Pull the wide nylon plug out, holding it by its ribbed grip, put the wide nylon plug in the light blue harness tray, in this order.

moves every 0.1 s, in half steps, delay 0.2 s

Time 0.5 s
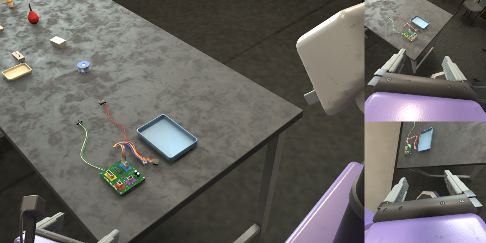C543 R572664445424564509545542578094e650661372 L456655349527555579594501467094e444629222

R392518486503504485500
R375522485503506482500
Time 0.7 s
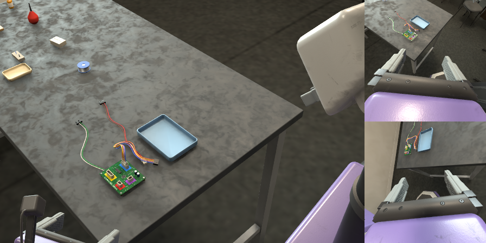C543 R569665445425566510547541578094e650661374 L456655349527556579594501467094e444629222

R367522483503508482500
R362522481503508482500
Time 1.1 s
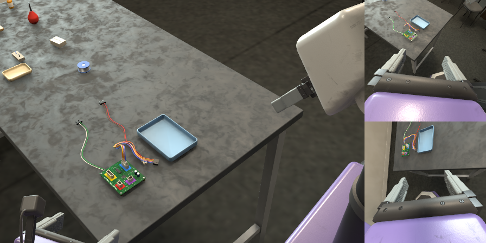C543 R553668443432572512552536577094e648658383 L456655349527556579594501467094e444629222

R360526482503506482500
R360526482503508482500
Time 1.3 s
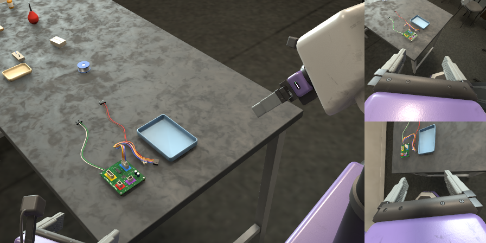C543 R542670442436575514555533576094e645654392 L456655349527556579594501467094e444629222

R360528482503508482500
R360530482504508484500
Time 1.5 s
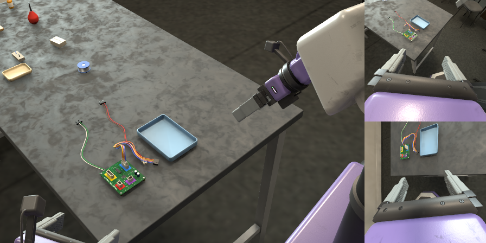C543 R531672441440578515558530576094e640648402 L456655349527556579594501467094e444629222

R361532484504508484500
R361534484503506482500
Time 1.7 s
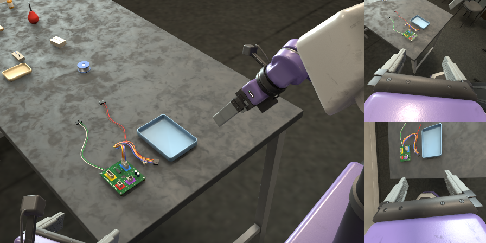C543 R520674440444581517561526575094e632641412 L456655349527556579594501467094e444629222

R362536486503506482500e330430562
R363540487503506482500
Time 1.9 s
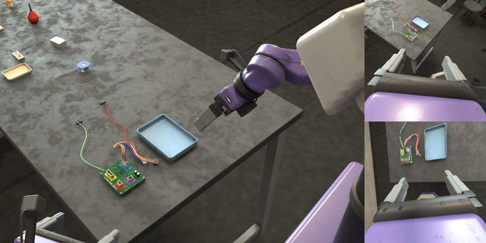C543 R510676439449584519564523574094e621633420 L456655349527556579594501467094e444629222

R363544487503508482500
R364548489503508482500
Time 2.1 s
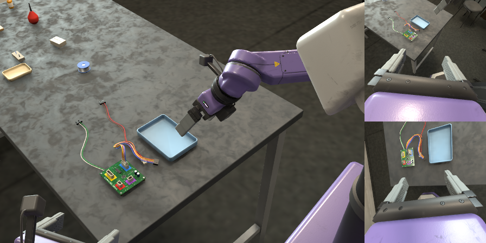C543 R499679438453586520566519573094e609627426 L456655349527556579594501467094e444629222

R366556493503508482500
R371564497503506482500
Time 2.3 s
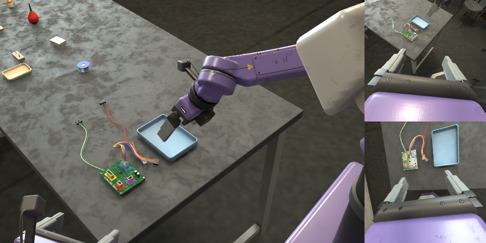C543 R489682437458588522568515571094e595623429 L456655349527556579594501467094e444629222

R383572501504506484500
R399580506504506484500
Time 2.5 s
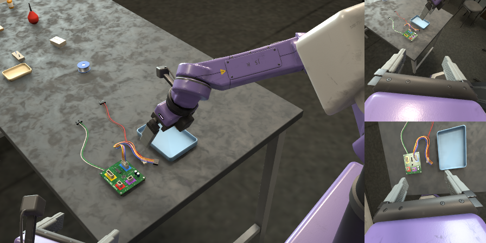C543 R478686436464590523571511570094e581621430 L456655349527556579594501467094e444629222

R424576509504506486500
R450564510503504489500
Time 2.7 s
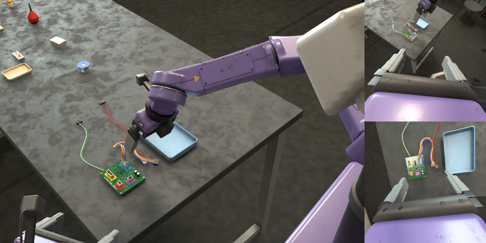C543 R469691437469592524572506569094e568622428 L456656349527556579594501467094e444629222

R473544509
hold
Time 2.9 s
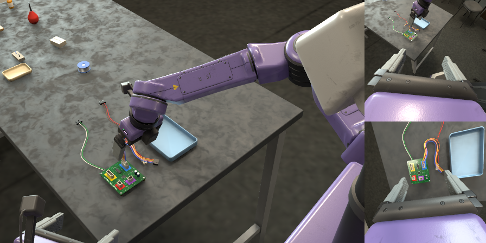C543 R461699437474593526574502568094e554626425 L455656349527556579594501467094e444629222

R496510505
hold
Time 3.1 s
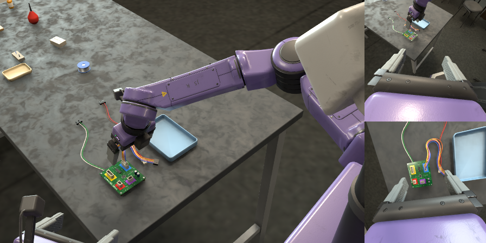C543 R459702438476593526574500567094e553627424 L455656349527556579594501467094e444629222

hold
hold
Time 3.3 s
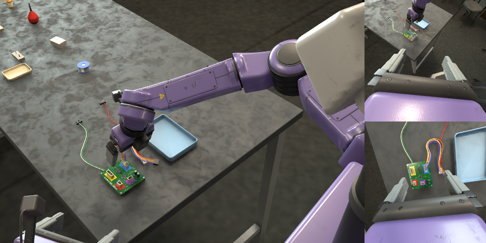C543 R458703438476593526574500567094e552628424 L456655349527556579594501467094e444629222

R494512506500502500460
R489524513500502500460
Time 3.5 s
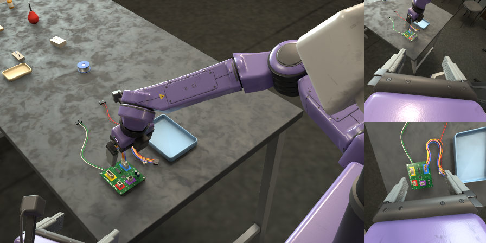C543 R458703438476593526574500567094e552628424 L456655349527556579594501467094e444629222

R481544523500502500460
R475554529501500502466
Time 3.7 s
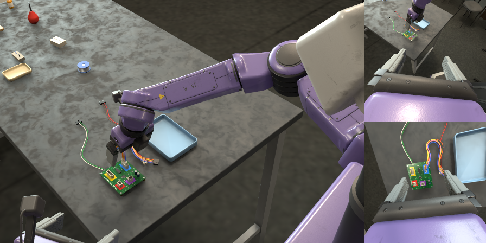C543 R458705439476593527574500567061e551629423 L456655349527555579594501467094e444629222

R477560528
R481554523501500502493
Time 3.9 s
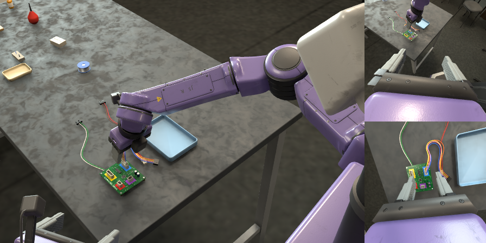C543 R456708441476593526575500566027e549631423 L456655349527556579594501467094e444629222

R487544517
R490534511
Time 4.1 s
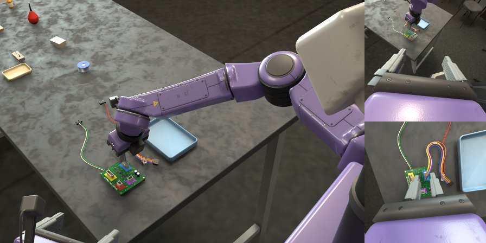C543 R454713443476593527575500567020e547635422 L456656349527556579594501467094e444629222

hold
R498510504
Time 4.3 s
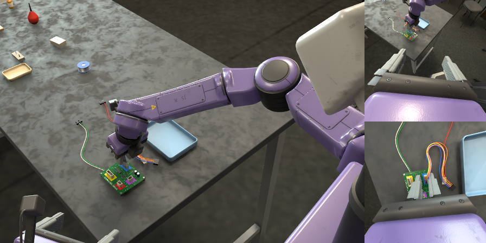C543 R453716444476593527575500566020e545637421 L456655349527556579594501467094e444629222

hold
R500502500500498500496
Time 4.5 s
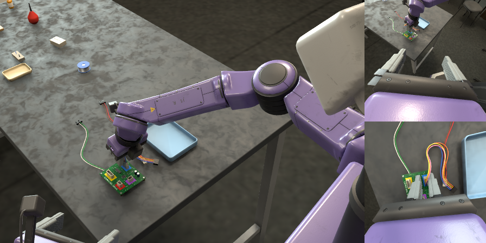C543 R453717445476593527575500566020e545637421 L456655349527556579594501467094e444629222

hold
R500500500500500500484
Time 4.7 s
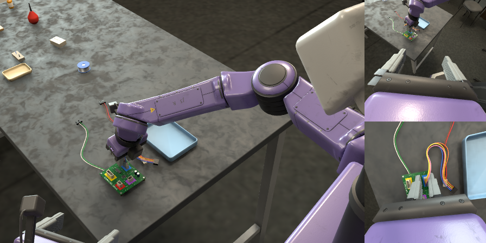C543 R453717445476593527575500566018e545638421 L456655349527556579594501467094e444629222

hold
hold
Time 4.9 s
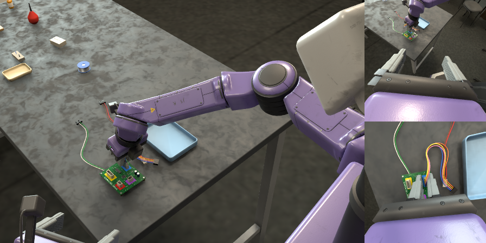C543 R453717445476593527574500567006e545638421 L456655349527556579594501467094e444629222

hold
hold
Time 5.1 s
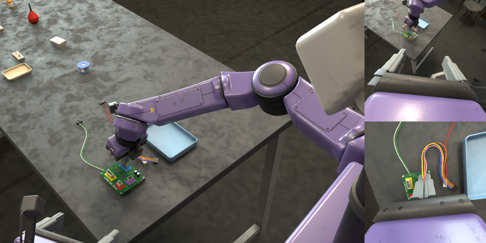C543 R453717445476593527574500567005e545638421 L456655349527555579594501467094e444629222

R500500500
hold
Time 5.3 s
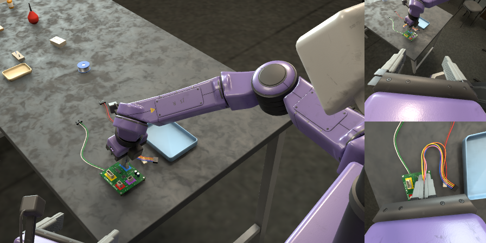C543 R453717445476593527574500567005e545638421 L456655349527555579594501467094e444629222

hold
R500494500
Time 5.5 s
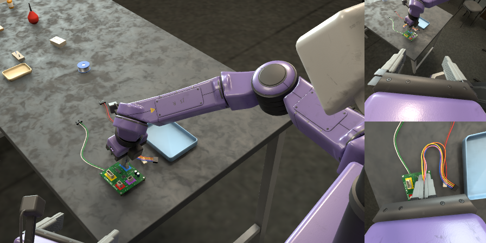C543 R453717445476593527575500567005e545638421 L456655349527555579594501467094e444629222

R500490500
R500484500
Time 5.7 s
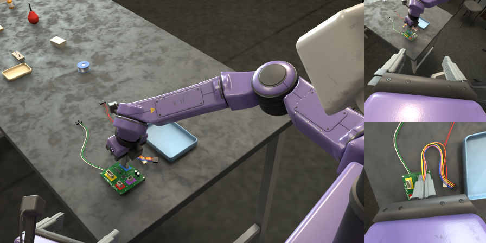C543 R453717445476593527575500567005e545638421 L456655349527555579594501467094e444629222

R500476500
R500466500
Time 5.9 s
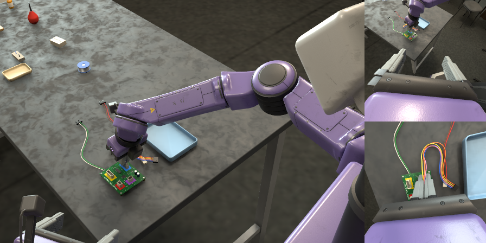C543 R453717445476593527575500567005e545638421 L455656350527556579594500467094e444629222

R500456500
R500444500
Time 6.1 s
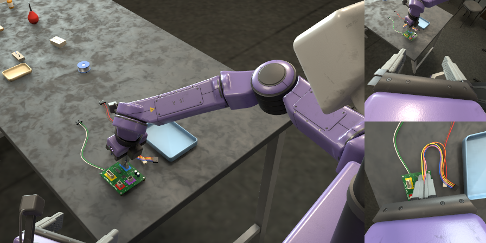C543 R453717445476594526575500567005e545637421 L455656350527556578594500467094e444629222

R500438500
R503458498
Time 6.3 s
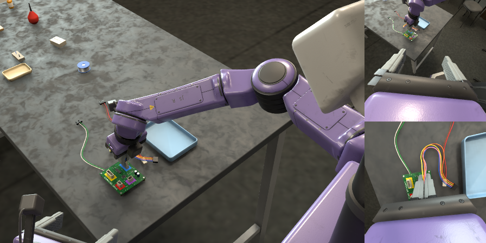C543 R453713445476593527575500567005e545635421 L455655350527556579594500467094e444629222

R500470500
hold
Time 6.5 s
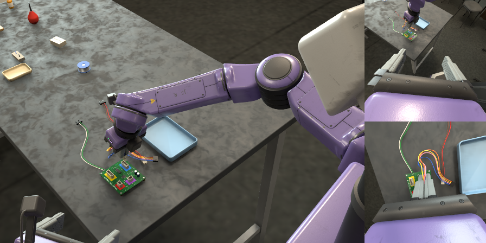C543 R453709445475593527575500567005e546634421 L456655349527555579594501467094e444629222

R500488500
hold
